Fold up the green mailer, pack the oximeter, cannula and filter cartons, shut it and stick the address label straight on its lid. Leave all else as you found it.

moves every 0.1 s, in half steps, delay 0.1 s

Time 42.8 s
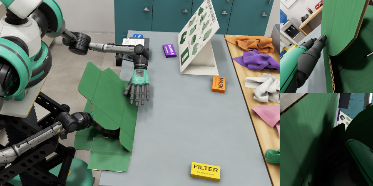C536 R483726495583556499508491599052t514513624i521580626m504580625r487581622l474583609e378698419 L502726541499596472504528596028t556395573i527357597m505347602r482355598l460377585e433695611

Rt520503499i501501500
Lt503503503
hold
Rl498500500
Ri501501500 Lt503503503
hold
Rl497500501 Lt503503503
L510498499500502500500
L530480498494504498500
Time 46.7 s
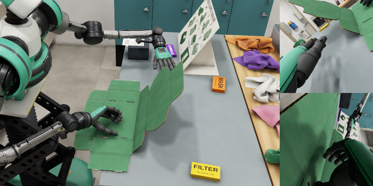C536 R483726495582557498508492599052t514513624i521581625m504580625r487581622l472583610e378698420 L532724590508591460482541589029t555396574i527357597m505347602r482355597l460377585e449681612

R506520498t518504499 B497501500
R510520497i500500501 B495501499
R514520499 B493501499
R518520499i500499501 B491501499
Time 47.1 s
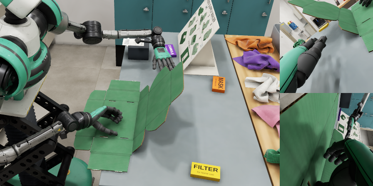C536 R483726495582557498508492599052t514513624i521581625m504580625r487581622l472583610e378699420 L531724591508591460482541589029t555396574i527357597m505347602r482355598l460377585e448681612

R524520499 B488501499
R526520498 B487501498
R528520498i501500500 B486501498
R530520496502498506500t518505500 B485502498
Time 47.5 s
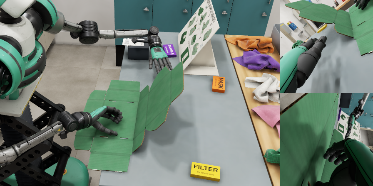C536 R483726495582557498508492599052t514513624i520580626m504580625r487581622l472583610e377700420 L526724591508591460482541590029t555396574i527357597m505347602r482355598l460377585e444681613

R532520496 B484502498
R532520498 B484501498
R532520498i502499500 B484501498
R532520496i502499500 B485501498
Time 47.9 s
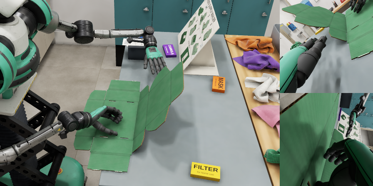C536 R483726495582557497508492599052t514513624i520581625m504580625r487581622l472583610e377700421 L520724591508591460483541590029t555396574i527357597m505347602r482355598l460377585e438681614

R530520496504498506500 B486502498
R526520498 B487502499
R524522498i501498500 B488501499
R520522501i501498500e518502503 B489501499
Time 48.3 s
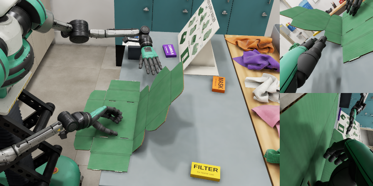C536 R483726495582557498508492599052t514514625i521581625m504580625r487581622l472583610e376700422 L515724591508591460483541590029t555396574i527357597m505347602r482355598l460377585e432681614

R516522499t517504499i501498500e514502503 B491501499
R512520499e510500499 B494501499
Re508498497 B497500499
R502520500
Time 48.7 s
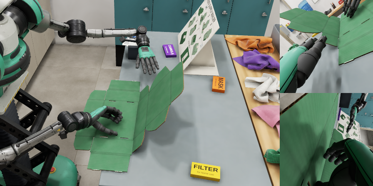C536 R483726495583556498508492599052t514513624i521580625m504580625r487581622l472583610e375701423 L512724591508591460483541590029t555396574i527357597m505347602r482355598l460377585e429681615

R500522498i501498500
hold
L502502500
hold
Ri501497500
hold
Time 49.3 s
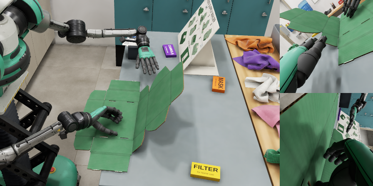C536 R483726495582556498508491599052t514514624i521581625m504580625r487581622l472583610e375701423 L512724591507591460483541590029t555396574i527357597m505347602r482355598l460377585e428681615

hold
R500520500501500514500 L465506493500496500500
R502520500502500524500 L429510483498494500500
R502520500502500530500 L402512478498494500500
R502520498502500532500t517504500i501497500 L398510476496492500500
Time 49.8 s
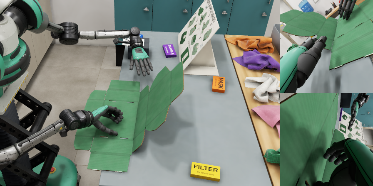C536 R483726495578563498509492599052t514513624i521581625m504580625r487581622l472583610e378700423 L502725589509591460481541589029t555396574i527357597m505347602r482355597l460377585e418686620

R502520498502500532500i501497500 L394510472496492500500
R502520498503500534500 L392510472496492500500
R500522498503500534500t517504500 L392510472496492500500e382494529
R500522498503500534500 L392512472496492502500
